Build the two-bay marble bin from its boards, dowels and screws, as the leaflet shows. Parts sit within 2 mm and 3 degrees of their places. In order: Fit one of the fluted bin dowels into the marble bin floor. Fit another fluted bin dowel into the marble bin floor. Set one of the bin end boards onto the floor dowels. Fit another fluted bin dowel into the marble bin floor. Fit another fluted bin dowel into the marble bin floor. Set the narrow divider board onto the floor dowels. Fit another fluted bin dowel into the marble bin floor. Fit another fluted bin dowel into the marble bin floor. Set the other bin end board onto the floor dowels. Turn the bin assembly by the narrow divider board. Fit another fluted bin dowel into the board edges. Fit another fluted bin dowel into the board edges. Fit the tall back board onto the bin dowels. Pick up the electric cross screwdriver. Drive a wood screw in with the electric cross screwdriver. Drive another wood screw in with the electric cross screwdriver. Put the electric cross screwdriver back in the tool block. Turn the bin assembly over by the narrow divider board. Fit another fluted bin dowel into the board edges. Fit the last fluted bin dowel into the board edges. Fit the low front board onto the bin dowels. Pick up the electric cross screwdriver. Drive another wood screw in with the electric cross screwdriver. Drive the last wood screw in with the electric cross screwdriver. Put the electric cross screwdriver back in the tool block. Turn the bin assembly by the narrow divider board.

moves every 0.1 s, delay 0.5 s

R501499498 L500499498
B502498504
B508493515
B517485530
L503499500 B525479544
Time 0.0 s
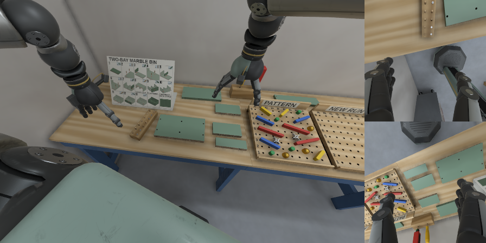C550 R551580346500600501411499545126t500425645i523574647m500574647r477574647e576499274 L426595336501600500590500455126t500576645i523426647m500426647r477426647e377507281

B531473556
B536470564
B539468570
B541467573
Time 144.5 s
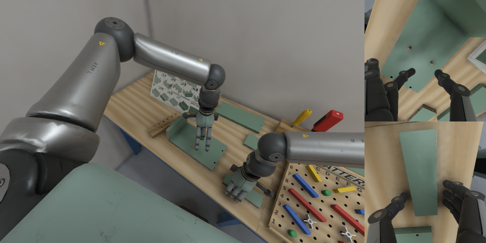C550 R559655288499600500437499422074t500454645i523545646m500545646r477545646e617544267 L526636344500600500513500599071t500544651i523410639m500456652r477412640e458533345

Rt500503500i500496500m500496500r500496500 L499496499500503499500t500499499i500504500m500503499r500504500
Rt500505500i500495500m500495500r500495500 L498491499499508498500t500495500i500508501m500507500r500507500
L496486499497513497500t500491499i500510500m500509499r500510499
Rt500505500i500495500m500495500r500495500 L496484499496518496500t500489500i500511500m500510500r500510500
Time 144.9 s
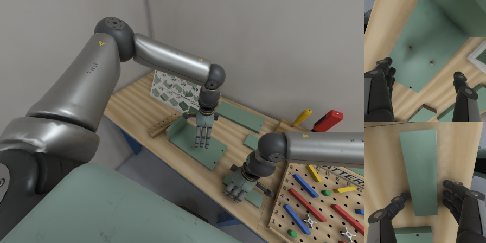C550 R559655288499600500437500422074t500453645i523545646m500545646r477545646e617544267 L526636344500600500513500599126t500574646i523425646m500427647r477425647e458533345

Rt500505500i500495500m500495500r500495500 L496484499496520496500t500491499i500511499m500510499r500510499
Rt500505500i500495500m500495500r500495500 L496486499496521495500t500492500i500511500m500511500r500511500
Rt500505500i500495500m500495500r500495500 L496486499497521494500t500494500i500511500m500511500r500512500
Rt500505500i500495500m500495500r500495500 L496487499497521494500t500494499i500511500m500511500r500512500
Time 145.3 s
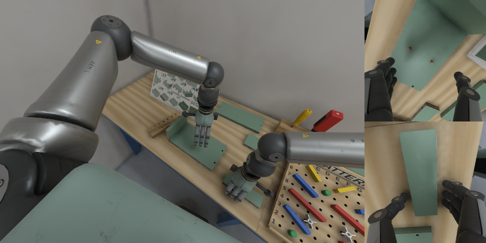C550 R558655288499600500437500422069t500456645i523542646m500542646r477542646e617544267 L525633344503600498524502597119t500570646i523433647m500433647r477433647e454532344

Rt500505500i500495500m500495500r500495500 L497487499497521494500t500493499i500512500m500512500r500512500e488493498
Rt500505500i500495500m500495500r500495500 L497488499498521493500t500492499i500512500m500512500r500512500e490492497
Rt500505500i500495500m500495500r500495500 L497489499498520493500t500491500i500512500m500512500r500512500
Rt500505500i500495500m500495500r500495500 L497489499498520493500t500491500i500512500m500512500r500512500
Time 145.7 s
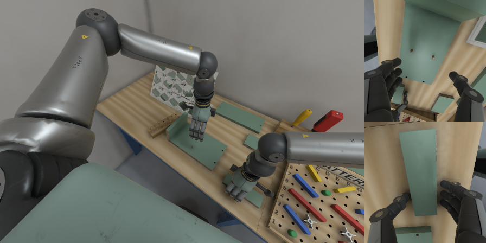C550 R559655288499600500437500422062t500459645i523538646m500538646r477538646e617544267 L524626344508599491553504585097t500560646i523446647m500446647r477446646e448529344

Rt500505500i500495500m500495500r500495500 L497489499498520492500t500490500i500512500m500512500r500511500
Rt500505500i500495500m500495500r500495500 L497489499499520492500t500490500i500505500m500505500r500505500
Rt500501500i500495500m500495500r500501500 L497488499499520491500t500490500i500505500m500505500r500505500
Ri500501500m500500501r500499500 L497489499499520491500t500490500
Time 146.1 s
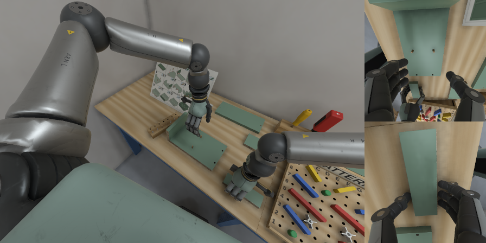C550 R559655289499600500437500422054t500462645i523534646m500534646r477533646e617544267 L523621344513598484577500564076t500552645i523459647m500459647r477460646e442526343

R500493499500499500500t500516497i500493499m500493499r500493499 L497489500500520491500t500489500
R500480500t500531490i500486496m500486496r500484496 L497488500500520491500t500496500i500503500m500503500r500503500
R494468504503493504500t500541483i500479494m500479494r500478494e505478490 L497488498500520490500t500484497i500509498m500510498r500509498
R484465511506483510500i500479494 L496488498501519490500t500498500i500501500m500501500r500500501
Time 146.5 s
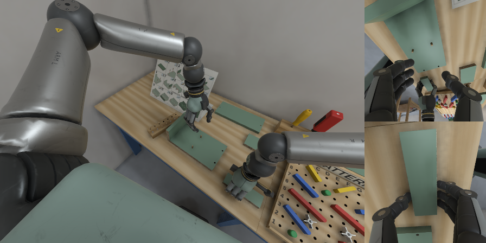C550 R559655289499600500437500422049t500463645i523530646m500530646r477531647e617544267 L522617344519595477592491538056t500542645i523469647m500468647r477469647e437525342

R478469516508477513500t500539483i500477493m500477493r500477493 L496487498501519489500t500498500r500499500
R477475517510475514500 L497487498501519489500t500502501i500496501m500495501r500496501
R479480517512475513500 L497487499501518489500e494494496
R481483516514476513500 L497485498502518489500i500498500
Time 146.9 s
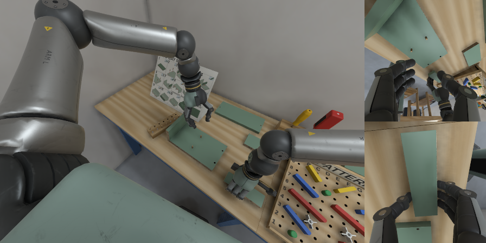C550 R557647289497600502441500420046t500466645i523530646m500530647r477530646e618539265 L520612344524592470597478509043t500533645i523473646m500473647r477473646e432523340

R481484515516476513500 L498487496502517489500r500499500
R481484513517476512500e511508483 L500493493501514490500
R482485513518477511500 L502500492501510493500
R482485514519478510500 L503506492
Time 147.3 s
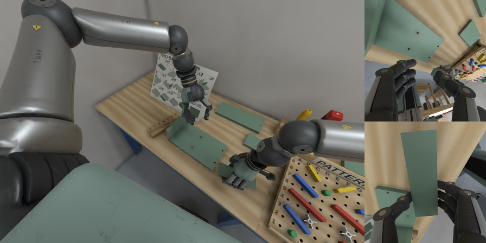C550 R548636297476596512472505404045t500467644i523530646m500530647r477530646e624537257 L519607344529588464591462482042t500531645i523472647m500472647r477472647e428522339

R482485514520479509500 L503507495
R481484514522480509500 L502503497500500500500
R480483515523481509500
R479483516524482508500
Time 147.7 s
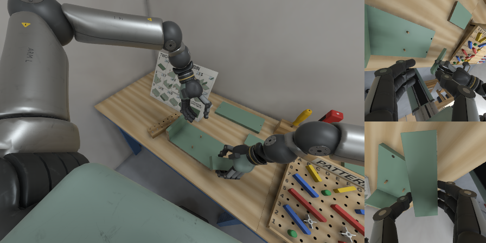C550 R539629304454586522505528404045t500467644i523530646m500530647r477530646e630540249 L519603342533585459579451463042t500531645i523471647m500471647r477471647e425521338

R477482517524484508500
R477481518523487507500e498511506
R479483515519490505500
R484487511513493503500
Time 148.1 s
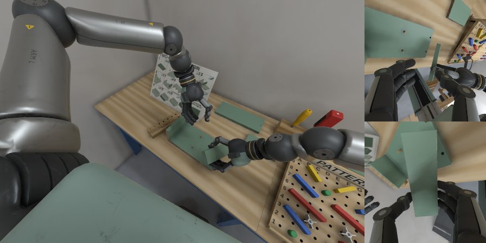C550 R531622311436571531526558423045t500467644i523530646m500530647r477530646e632546245 L520605340533585459578451462042t500531645i523471647m500471647r477471647e425522339

R490491506507496502500
R496496502503499501500
hold
hold
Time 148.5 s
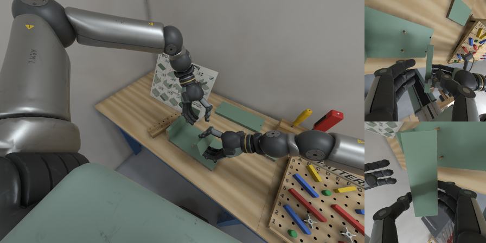C550 R521614319424553537534581452045t500467644i523530646m500530647r477530646e631550247 L520605340533585459578451462042t500531645i523471647m500471647r477471647e425522339

hold
hold
L500504494500499501500t500498500i500502500m500502500r500502500
L500509490500498502500t500495500i500505500m500505500r500505500
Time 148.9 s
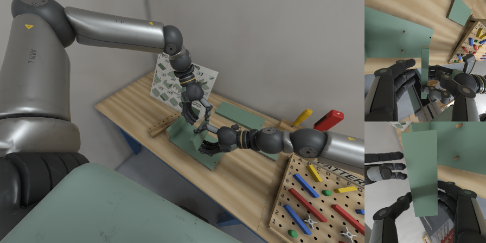C550 R519612321422550537534584458045t500467644i523530646m500530647r477530646e631552249 L520605340533585459578451462042t500531645i523471647m500471647r477471647e426522339

L501512489501498501500
L503513490501498501500t500495500i500505500m500505500r500505500
L504512492t500495500i500505500m500505500r500505500
L504511493t500495500i500505500m500505500r500505500
L504509494t500495500i500505500m500505500r500505500
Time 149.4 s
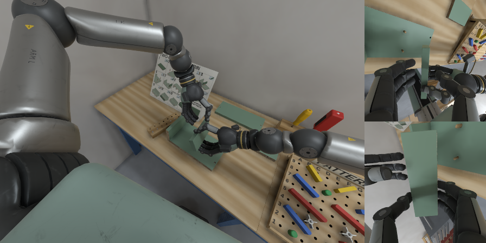C550 R519612321422550537534584458045t500467644i523530646m500530647r477530646e631552249 L520606339533585459579451463041t500530645i523471647m500472647r477472647e426523339

L503507495t500495500i500505500m500505500r500505500
L502505496t500495500i500505500m500505500r500505500
L501503497t500495500i500505500m500505500r500505500
Lt500498500i500505500m500505500r500505500
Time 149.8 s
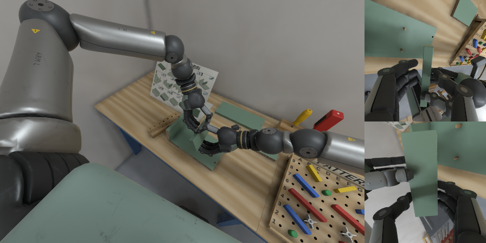C550 R519612321422550538534584458045t500467644i523530646m500530647r477530646e631552249 L521611336533586460580453464031t500525645i523477647m500477647r477477647e426525340

Lt500501500i500505500m500505500r500505500
Li500502500m500506500r500505500
Lt500491497i500503498m500504498r500504498
Lt500476489i500509495m500510495r500510495
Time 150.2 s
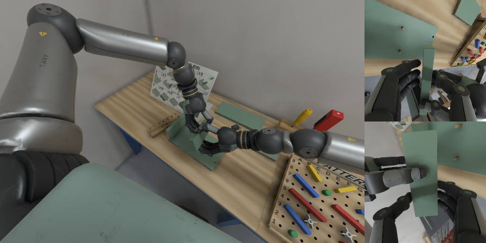C550 R519612321422550537534584458045t500467644i523530646m500530647r477530646e631552249 L522615334533586460580453464019t500520645i523483647m500483647r477483647e428527341

Lt500464480i500517492m500516492r500516492
Lt500463477i500519491m500519491r500518491
Lt500465478r500519491
hold
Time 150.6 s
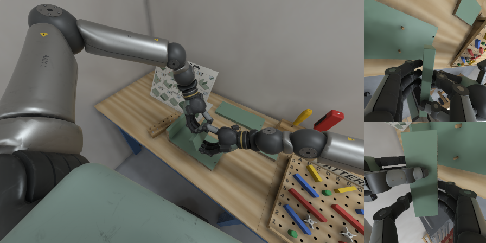C550 R519612321422550537534584458045t500467644i523530646m500530647r477530646e631552249 L522615334533586460580453464015t500520645i523487647m500488647r477487647e428527341

hold
Rt500520494i500488497m500488497r500488497
R500499499499501501500t500501500i500499500m500499500r500499500
R500499499500500501500t500499500i500501500m500501500r500501500
R501499498
R507495495501500500500t500501500i500501500m500501500r500501500 L500499499500501499500
R515490492t500500499i500501500m500501500r500501500 L500500499
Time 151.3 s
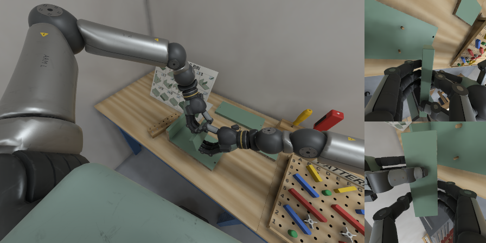C550 R519612321422550537534584458046t500467644i523530646m500530647r477530646e631552249 L522615334533586460581453464012t500516644i523487646m500487646r477487646e428527341

R522485489t500496500i500505500m500505500r500505500
R525483487t500492500i500509500m500509500r500509500 L500499498500499500500
R520487489i500510500m500510500r500509500
R512491493i500507500m500507500 L498500500
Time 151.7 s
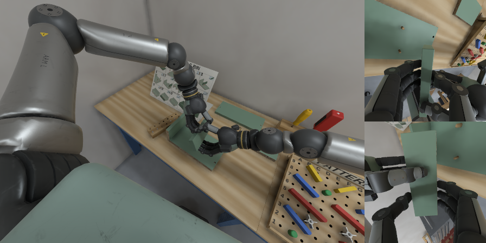C550 R520612321422549537533584458050t500464645i523532646m500532647r477532646e631551247 L522615334533586460580452464012t500516644i523487646m500487646r477487646e428527341

L490506505501501501500
R500499499 L484513510504502503500
L491517514511504507500
L504518517519507512500e543481504
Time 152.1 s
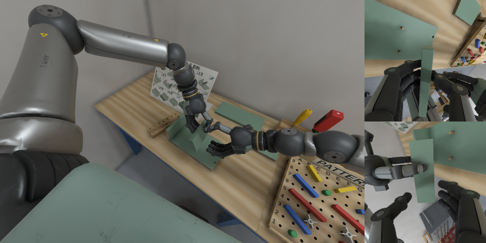C550 R529606317422549538533585458062t500459644i523538647m500539647r477539646e636548236 L522615334533586460580452464012t500516644i523487646m500487646r477487646e427527341

L513516516522509515500e561477502
L517515514522509516500
L515518512520508516500
L511520510517507514500t500466480m500520491
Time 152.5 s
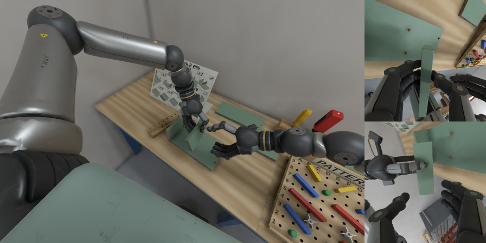C550 R531605316422549538533585458067t500457644i523542646m500542647r477541646e637548234 L518620337530588463581456461012t500516644i523487646m500487646r477487646e427528341

L506519506510504508500e536510499
L501516502504502503500e512518505
R498499500 L497508500
L498502499
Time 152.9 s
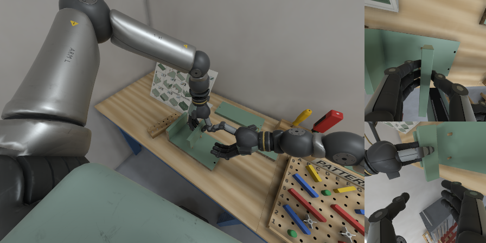C550 R530605316421549538533585458067t500457644i523542646m500542647r477541646e636548235 L524629345503600493580493440012t500516644i523487646m500487646r477487646e455519341

hold
hold
hold
hold
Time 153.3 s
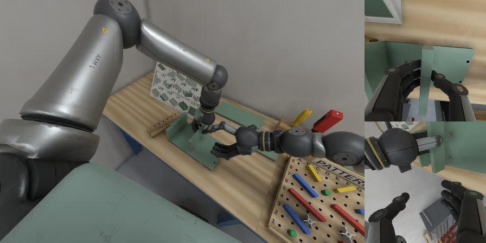C550 R531605316421549538533585458067t500457644i523542646m500542647r477541646e636548235 L525636347496600503577505437012t500516644i523487646m500487646r477487646e464524341

L498502499500500499500
L497505498
L496507497501500499500
L497507497501500499500
